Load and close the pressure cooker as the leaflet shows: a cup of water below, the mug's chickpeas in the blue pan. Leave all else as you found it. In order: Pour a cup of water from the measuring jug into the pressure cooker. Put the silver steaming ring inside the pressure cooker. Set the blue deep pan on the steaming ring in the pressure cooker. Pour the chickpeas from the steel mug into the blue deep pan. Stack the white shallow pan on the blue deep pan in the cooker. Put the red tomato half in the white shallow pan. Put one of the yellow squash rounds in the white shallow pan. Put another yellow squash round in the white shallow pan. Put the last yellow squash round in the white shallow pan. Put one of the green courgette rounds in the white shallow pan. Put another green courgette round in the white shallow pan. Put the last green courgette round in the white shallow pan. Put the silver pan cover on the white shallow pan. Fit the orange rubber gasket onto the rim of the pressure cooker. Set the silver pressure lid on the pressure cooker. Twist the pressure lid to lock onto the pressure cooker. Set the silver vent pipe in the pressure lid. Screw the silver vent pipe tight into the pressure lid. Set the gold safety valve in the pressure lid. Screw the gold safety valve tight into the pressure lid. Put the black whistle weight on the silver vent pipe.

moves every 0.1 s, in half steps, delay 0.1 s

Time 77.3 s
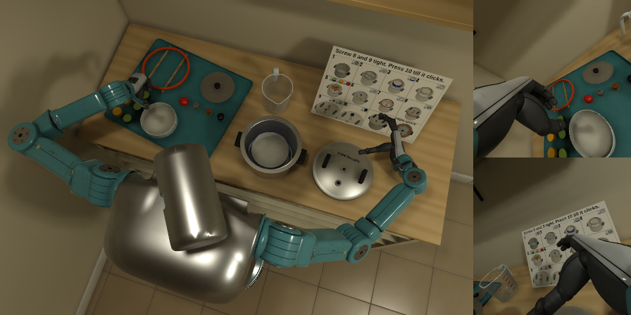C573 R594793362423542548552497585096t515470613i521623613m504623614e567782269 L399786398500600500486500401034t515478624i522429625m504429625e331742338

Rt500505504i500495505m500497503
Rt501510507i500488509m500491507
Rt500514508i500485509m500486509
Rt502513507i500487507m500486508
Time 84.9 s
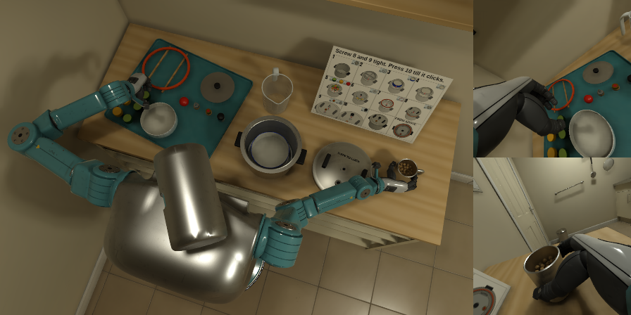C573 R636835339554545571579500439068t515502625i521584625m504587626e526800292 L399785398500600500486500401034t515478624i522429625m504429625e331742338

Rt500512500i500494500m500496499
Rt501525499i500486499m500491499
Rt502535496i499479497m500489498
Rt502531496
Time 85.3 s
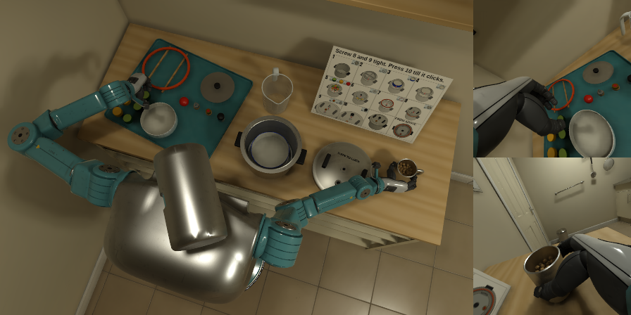C573 R636835339554545571579500439063t515506625i521583625m504584625e526800293 L399786398500600500486500401034t515478624i522429625m504429625e331742338

Rt502533495i499477496m500487498
hold
hold
hold
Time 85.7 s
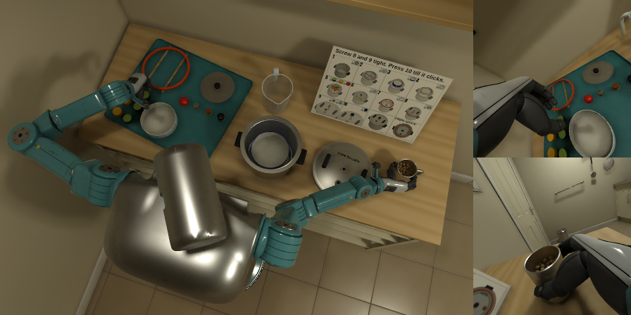C573 R636835339554545571579500439062t515506625i521583625m504584625e526800293 L399786398500600500486500401034t515478624i522429625m504429625e331742338

hold
hold
hold
hold
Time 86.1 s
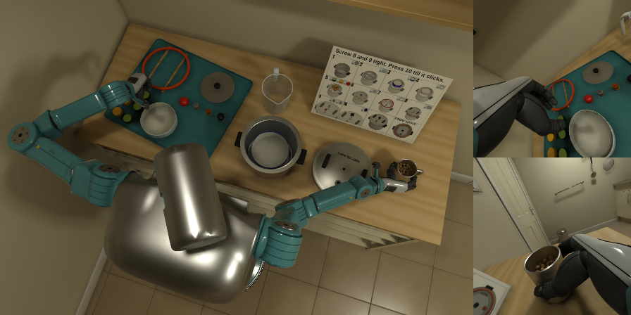C573 R636835339554545571579500439062t515506625i521583625m504584625e526800293 L399786398500600500486500401034t515478624i522429625m504429625e331742338

hold
R501498498
R501492498
R501480498
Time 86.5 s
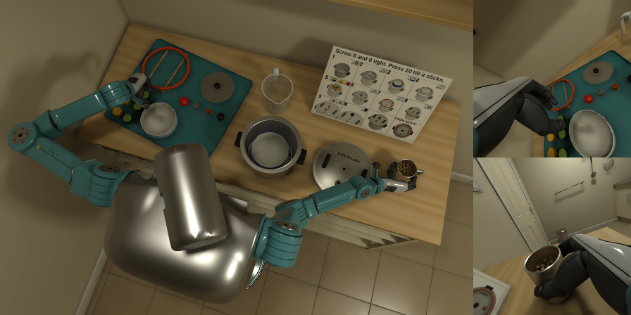C573 R636835339554545571579500439062t515506625i521583625m503584625e526800292 L399786398500600500486500401034t515478624i522429625m504429625e331742338

R500460500
R499444502
R499436502
R497438501
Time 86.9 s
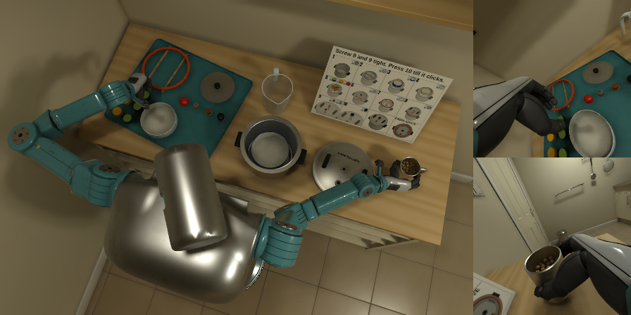C573 R636826339554545571579500439062t515506625i520583625m503584625e525801290 L399785398500600500486500401034t515478624i522429625m504429625e331742338

R498454499
R500470500
R500484500
hold
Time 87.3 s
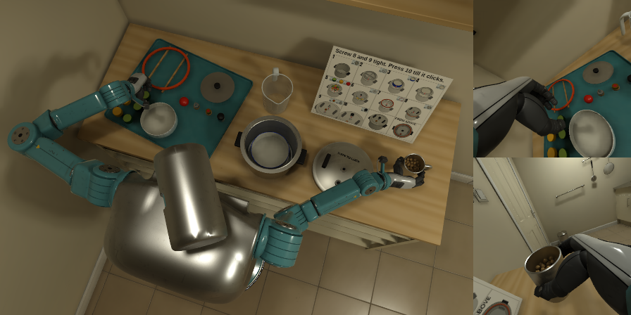C573 R636818339554545571579500439062t515506625i520583625m503584625e525801288 L399785398500600500486500401034t515478624i522429625m504429625e331742338

hold
hold
R493498501498494499500
R483494504497490497500
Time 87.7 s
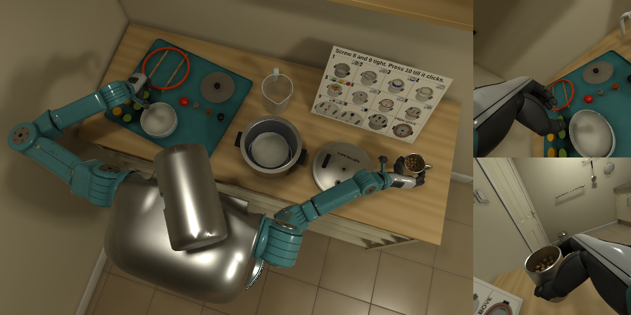C573 R635817340553545572580499441062t515506625i520583625m503584625e525802287 L399786398500600500486500401034t515478624i522429625m504429625e331742338

R472490506494486493500
R461488510494480493500
R452486512493474491500e497516434
R444482514492468488500
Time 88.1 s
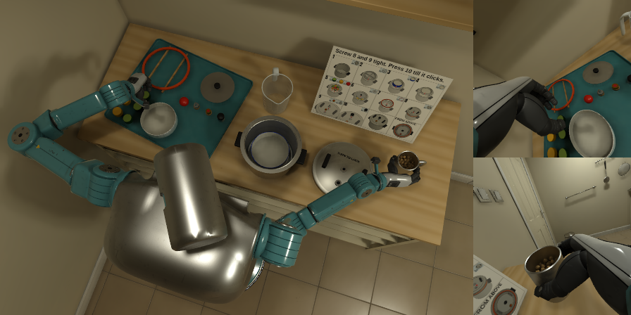C573 R628815342545546576588492452062t515506625i520583625m503584625e523804278 L399786398500600499486500401034t515478624i522429625m504429625e331742338

R439482516490466487500
R439480516489466489500
R438480518489466489500
R438480518490464487500t503535494i500477496m501487498e530490422
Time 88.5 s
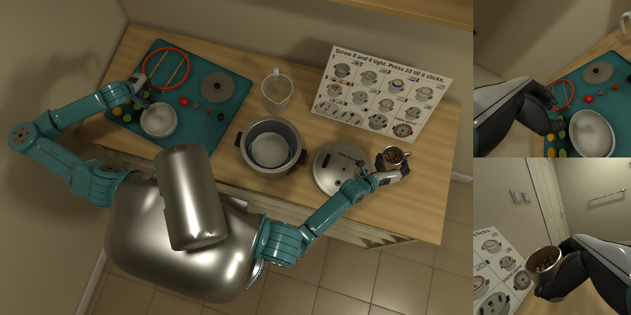C573 R614811346530549582595482476062t515506625i520583625m503584625e525805262 L399786398500600500486500401034t515478624i522429625m504429625e331742338

R438482518490464487500e538484423
R439480516492464488500e540480430
R438480518491466490500e540478441
R438480518489466489500
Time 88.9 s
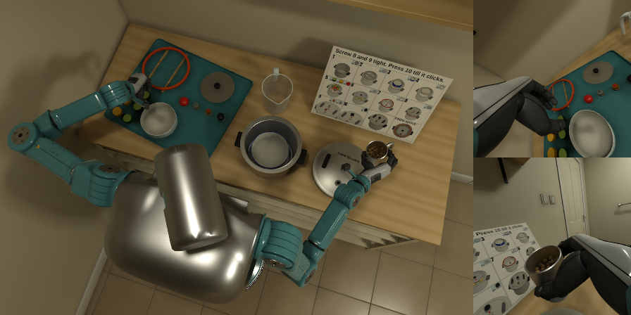C573 R602808349515552584596473499061t515507625i521583625m504584625e530803251 L399786398500600500486500401034t515478624i522429625m504429625e331742338

R440480519490466487500
R440480519490464487500
R438480518489464489500
R438480518489466489500
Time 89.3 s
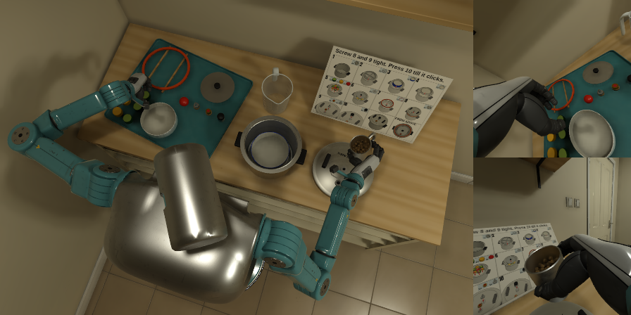C573 R588805353499558581591466525061t515507625i521583625m504584625e539797241 L399786398500600500486500401034t515478624i522429625m504429625e331742338

R438480518490466487500
R438480520492466488500
R440480520491466490500e564450496
R440478520489466489500e569446505
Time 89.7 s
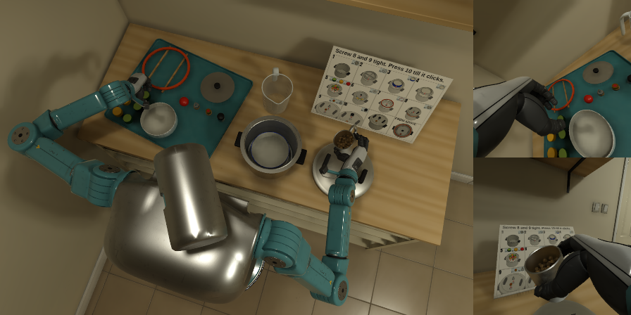C573 R574801357485565575578462549061t515507625i521582625m504584625e551790237 L399785398500600500486500401034t515478624i522429625m504429625e331742338

R438478520490466487500e566446512
R438480520490466487500e563448520
R437478522490464487500e559446529
R438480520489464489500e556444536
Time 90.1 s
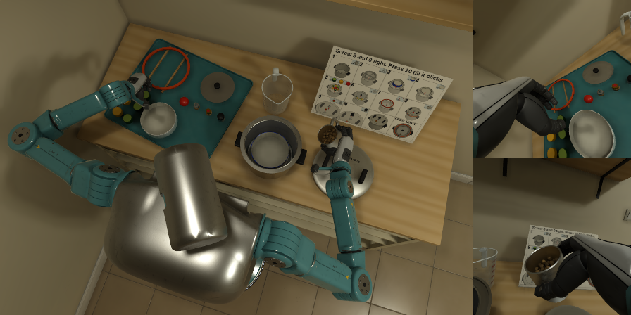C573 R561797361474572564560460569061t515507625i521582625m504584625e564779239 L399786398500600499486500401034t515478624i522429625m504429625e331742338

R438478520491466490500e552446541
R440480520491468490500
R449482518491472490500
R460484514493476491500
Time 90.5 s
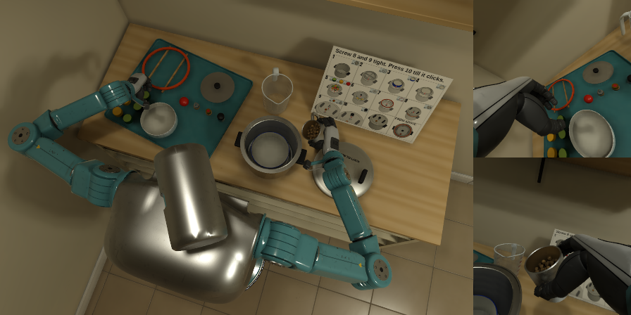C573 R547794365466579552538461584061t515507625i521582625m504584625e575769248 L399786398500600500486500401034t515478624i522429625m504429625e331742338

R468488510494482493500
R475490507497488497500
R488494504498492499500
R496498500
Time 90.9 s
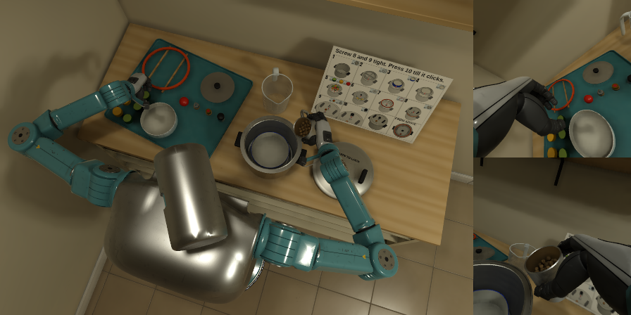C573 R541792366464582545526463589061t515507625i521583625m504584625e578764255 L399786398500600500486500401034t515478624i522429625m504429625e331742338

hold
R500498500
hold
hold
